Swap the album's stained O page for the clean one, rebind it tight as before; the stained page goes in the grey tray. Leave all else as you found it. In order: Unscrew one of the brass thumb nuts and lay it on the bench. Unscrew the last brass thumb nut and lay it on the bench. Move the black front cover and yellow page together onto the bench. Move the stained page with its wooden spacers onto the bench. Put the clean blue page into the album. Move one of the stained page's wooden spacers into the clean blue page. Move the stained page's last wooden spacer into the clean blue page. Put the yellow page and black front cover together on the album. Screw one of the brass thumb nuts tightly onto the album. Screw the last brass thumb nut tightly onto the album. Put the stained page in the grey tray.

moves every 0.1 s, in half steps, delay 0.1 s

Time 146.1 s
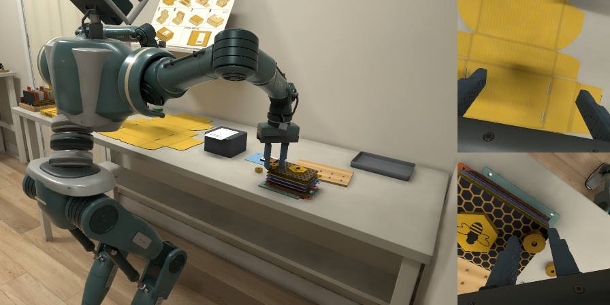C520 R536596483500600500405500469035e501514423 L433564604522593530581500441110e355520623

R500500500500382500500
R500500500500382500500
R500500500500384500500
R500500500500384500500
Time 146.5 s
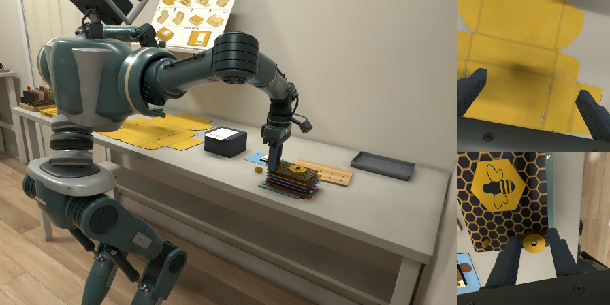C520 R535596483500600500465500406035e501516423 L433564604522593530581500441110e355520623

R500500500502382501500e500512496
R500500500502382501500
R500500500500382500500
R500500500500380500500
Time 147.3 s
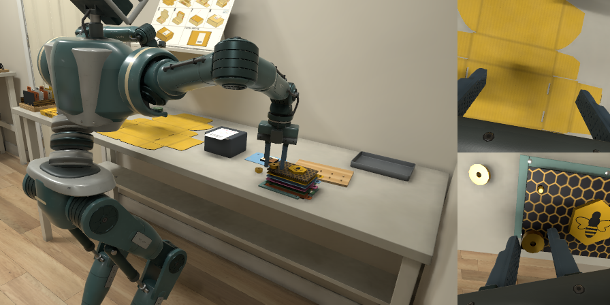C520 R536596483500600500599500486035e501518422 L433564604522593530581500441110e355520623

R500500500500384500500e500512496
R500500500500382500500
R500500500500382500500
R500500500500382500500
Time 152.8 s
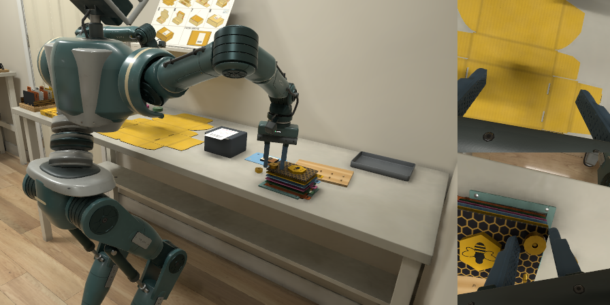C520 R535596483500600500402500518037e501513424 L433564604522593530581500441110e355521623

hold
R499480502500492500500
R497462505500480500500
R492466521501444498500e502512497
R490482536501408498500
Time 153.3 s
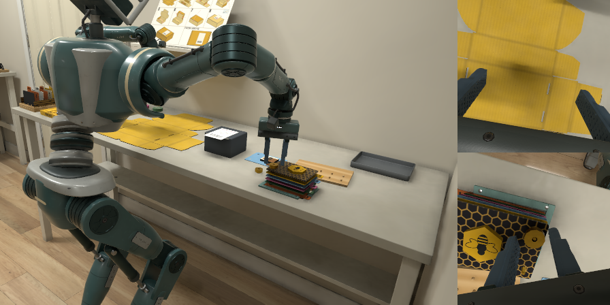C520 R535592484500600500401500511037e499512423 L433564604522593530581500441110e355520623

R488494542502392501500
R486500543502388501500
R487502541500388500500
R488506539500388500500
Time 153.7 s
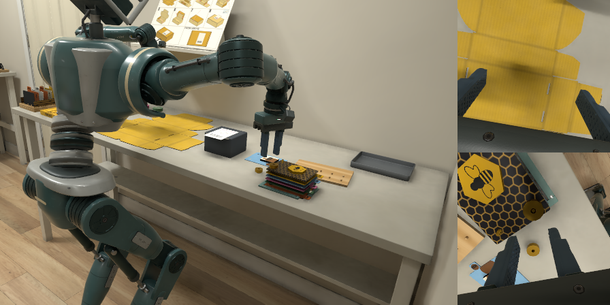C520 R532590492500600500421500439037e504519425 L433564604522593530581500441110e355520623

R489512538502388501500
R488514535502388501500
R490520531500390500500
R491526530503390499500
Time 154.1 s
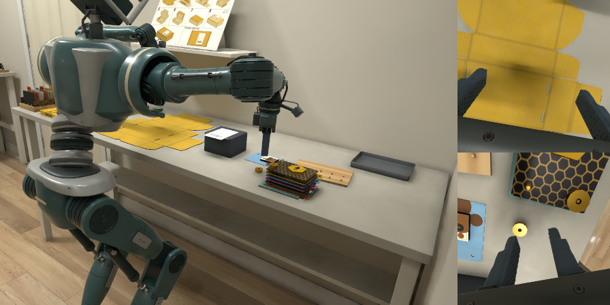C520 R530592500500600500495500400037e511527429 L433564604522593530581500441110e355520623

R493532524502390501500
R493538519500388500500
R495542511500398500500
R497540505502412501500
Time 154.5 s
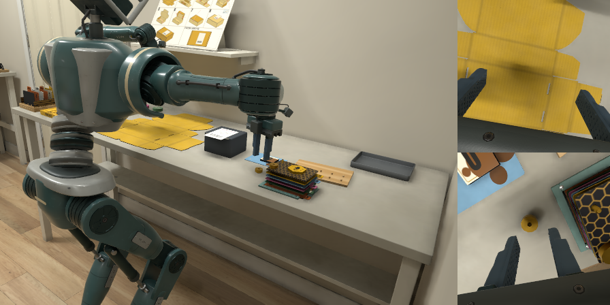C520 R528599506500600500571500430037e515535433 L433564604522593530581500441110e355520623

R499522502503448499500
R501506503
R500500500
hold
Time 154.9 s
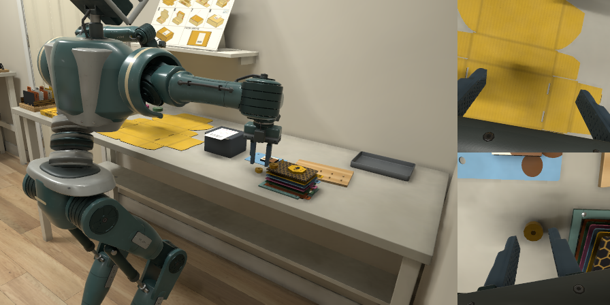C520 R528604507500600500594500466037e516537434 L433564604522593530581500441110e355520623

hold
hold
R500516500
R498530499
R498530499
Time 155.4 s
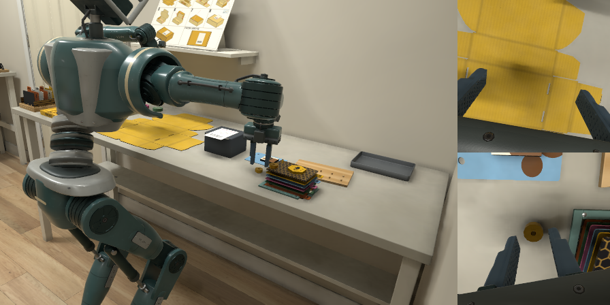C520 R528606507500600500594500465037e516537434 L433564604522593530581500441110e355520623

R500522500500500500483
R500514500
hold
R500502500
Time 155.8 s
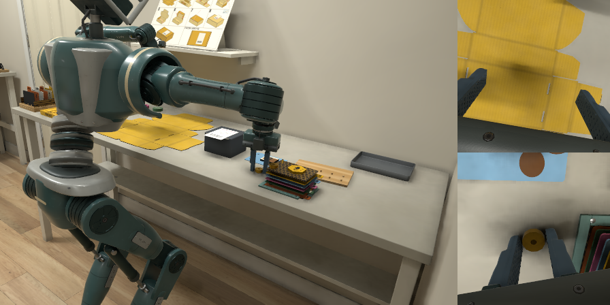C520 R528611507500600500594500465026e516539435 L433564604522593530581500441110e355520623

hold
R500502500500500500492
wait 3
R500482500500472500500
R500462500500442500500
R503452499500422500500
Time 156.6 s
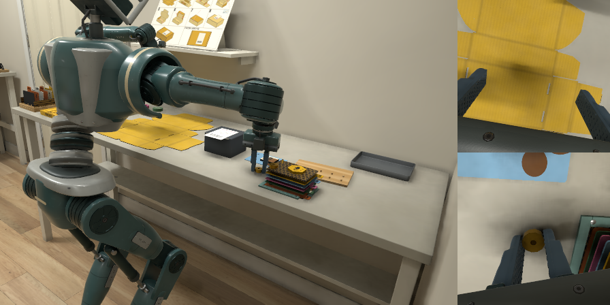C520 R528610507500600500596500473025e516538434 L433564604522593530581500441110e355520623

R505452499500406500500
R508454495500398500500
R509456494502398501500
R511460493502400501500
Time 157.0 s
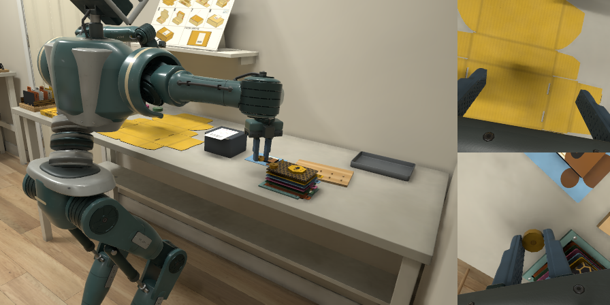C520 R529599506500600500592500540025e515535433 L433564604522593530581500441110e355520623

R513464489500398500500
R516466489501396498500
R521468485503396499500e490490489
R525472482502400501500e492494490
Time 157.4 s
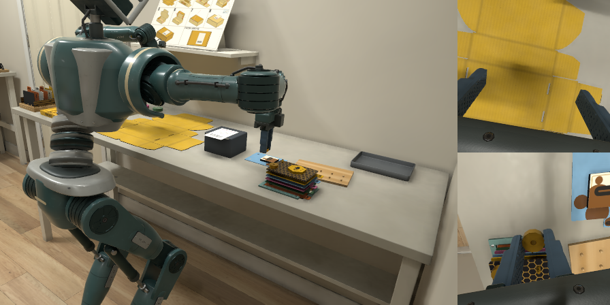C520 R531591504500600500537500593025e514532431 L433564604522593530581500441110e355520623

R529478480500400500500
R533486476500398500500
R536490475500398500500
R536498475501408498500
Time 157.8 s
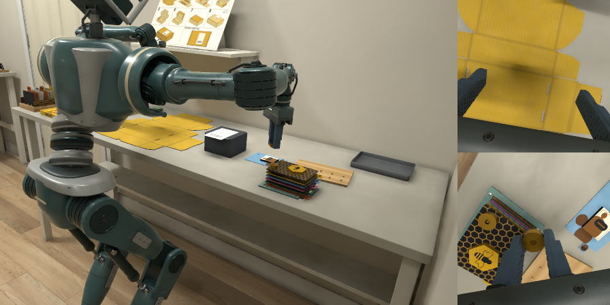C520 R538586499500600500462500593025e512530429 L433564604522593530581500441110e355520623

R531504477501424498500
R518502485500454500500
hold
hold
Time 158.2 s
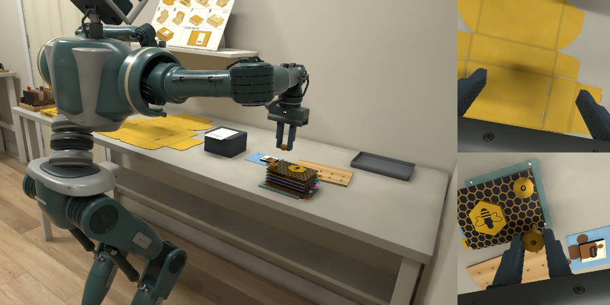C520 R544586495500600500419500559025e510528428 L433564604522593530581500441110e355520623

hold
R500514504
R499528506
R498534503
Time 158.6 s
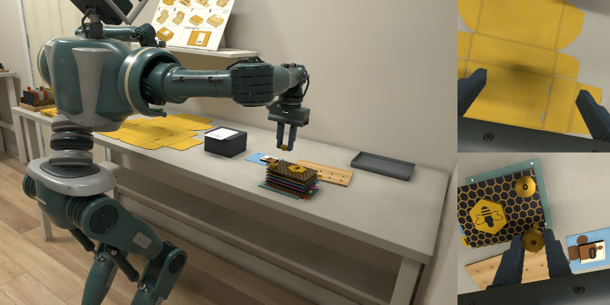C520 R544587495500600500419500559025e511528429 L433564604522593530581500441110e355520623

R499530502
R500524500
R501516498
R500514500
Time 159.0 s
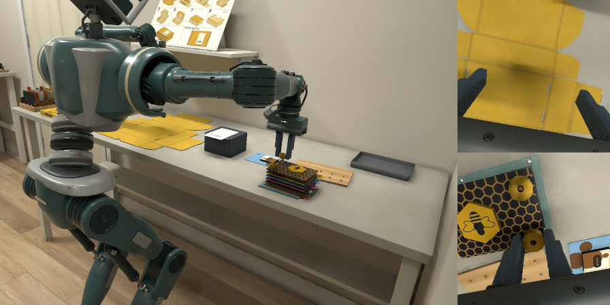C520 R544593496500600500419500559025e512529429 L433564604522593530581500441110e355520623

R498514499
hold
R500502500
hold
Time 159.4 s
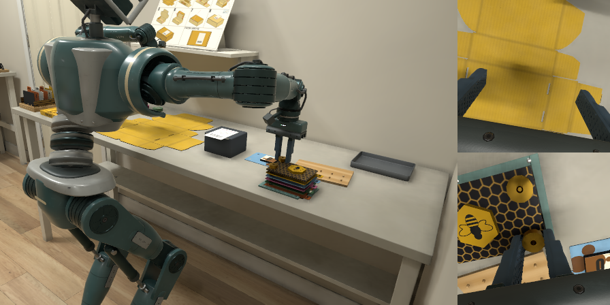C520 R544596496500600500419500559025e512529429 L433564604522593530581500441110e355520623

hold
R500502500500548500490
R500502500500598500500
R500502500500618500500
R500502500500620500500
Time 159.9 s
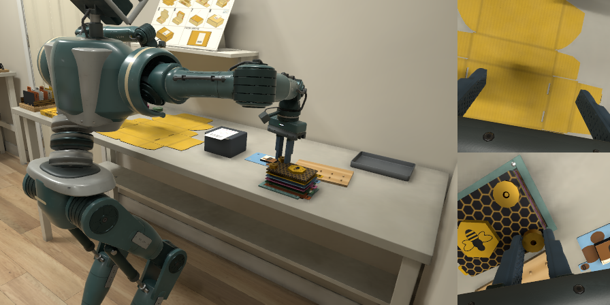C520 R544596496500600500445500583025e512529429 L433564604522593530581500441110e355520623

R500502500499618502500
R499502502499618502500
R499502502497620501500
R499502502498618499500
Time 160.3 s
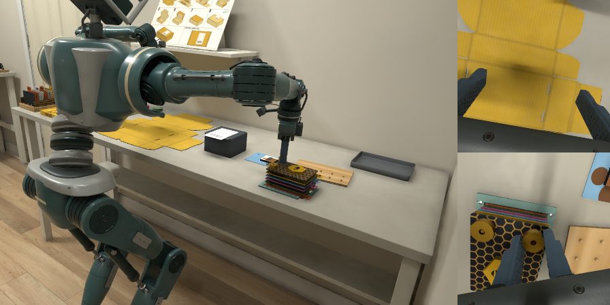C520 R544596495500600500531500595025e512529429 L433564604522593530581500441110e355520623

R499502502498618499500
R499502502500618500500
R501502503499618502500
R501502503499618502500
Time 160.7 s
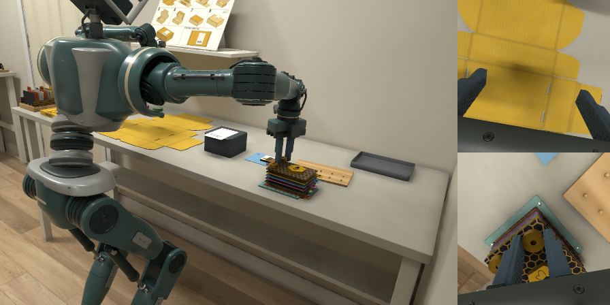C520 R544596495500600500594500535025e511528429 L433564604522593530581500441110e355520623

R501502503500618500500
R500502500500618500500
R502502501500618500500
R502502501500616500500e499508497
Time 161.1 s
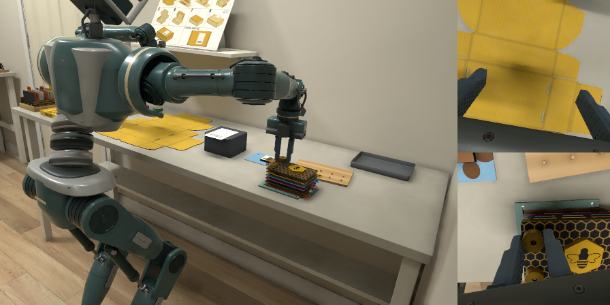C520 R544596496500600500586500448025e512528430 L433564604522593530581500441110e355520623

R502502501500618500500
R502502501500620500500
R503502499500616500500
R503502499500616500500
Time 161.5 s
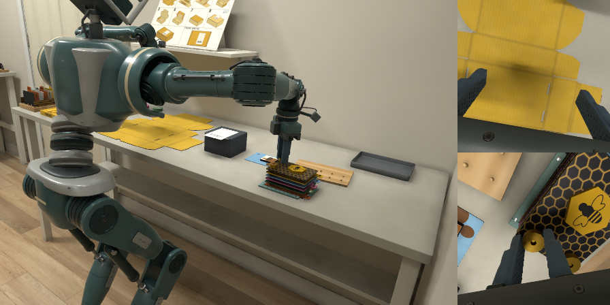C520 R543596496500600500513500401025e512529429 L433564604522593530581500441110e355520623

R503502499499620502500
R503502499499620502500
R503502499498618499500
R503502499498618499500
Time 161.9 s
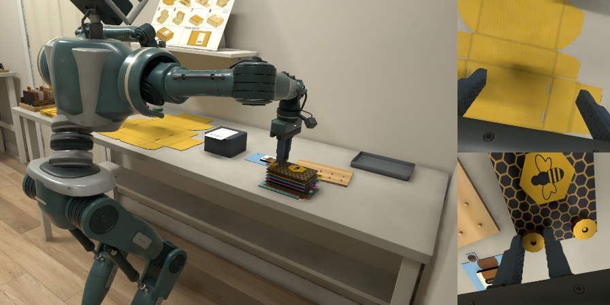C520 R544596496499600501431500428025e512528430 L433564604522593530581500441110e355520623

R501502498497618501500
R501502498497600501510
R501502498499518502500
R501502498500430500500
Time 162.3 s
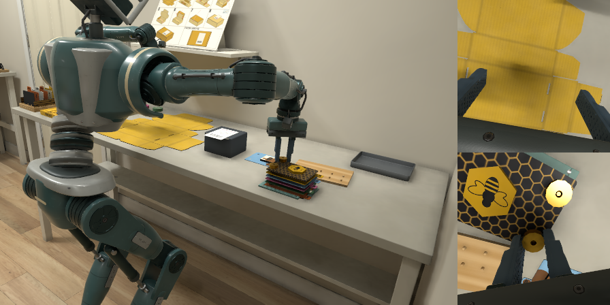C520 R544596496500600500400500504028e512528430 L433564604522593530581500441110e355520623

R500500500500390500500
R500498500500382500500
R500500500502382501500
R500500500502382501500
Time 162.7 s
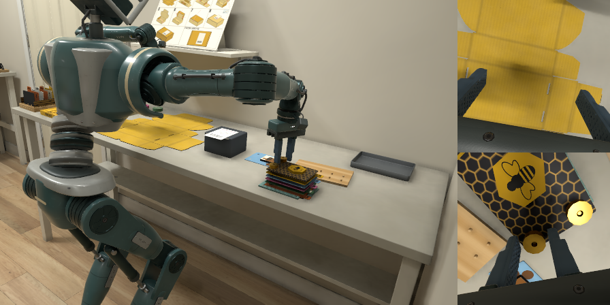C520 R544596496500600500420500440035e512528430 L433564604522593530581500441110e355520623

R500500500500382500500
R500500500500382500500
R499500502502384501500
R499500502502382501500
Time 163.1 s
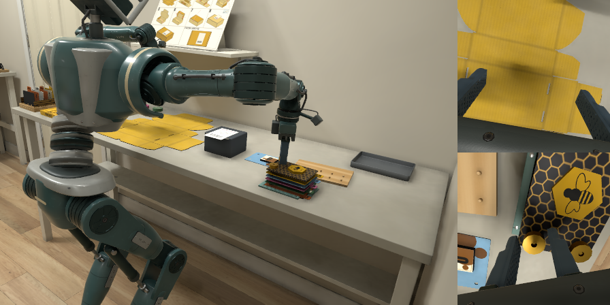C520 R544596496500600499497499400035e512528430 L433564604522593530581500441110e355520623

R500500500502382501500
R500500500502382501500
R500498500503382499500
R500498500501380498500
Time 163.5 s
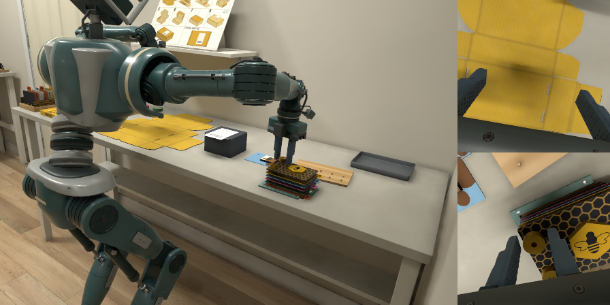C520 R544596496499600500576500435035e512528430 L433564604522593530581500441110e355520623

R500500500501382498500
R500500500500382500500
R500500500500382500500
R500500500502382501500
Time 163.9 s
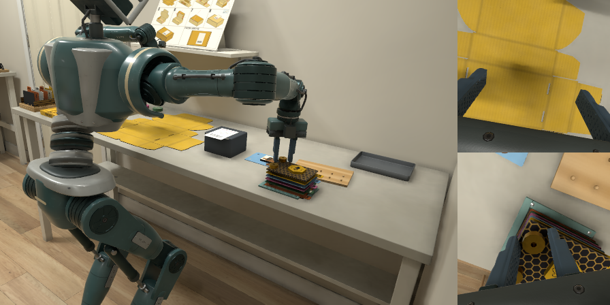C520 R544596496500600500598500520035e512528430 L433564604522593530581500441110e355520623

R500500500502382501500e499508497
R500500500502382501500
R500500500500384500500
R500500500501384498500
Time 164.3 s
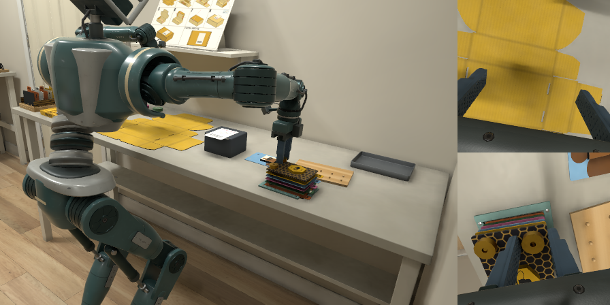C520 R544596496499600500545500589035e512529430 L433564604522593530581500441110e355520623

R500500500503382499500
R501498498502382501500
R500498500500382500500
R500500500500398500484
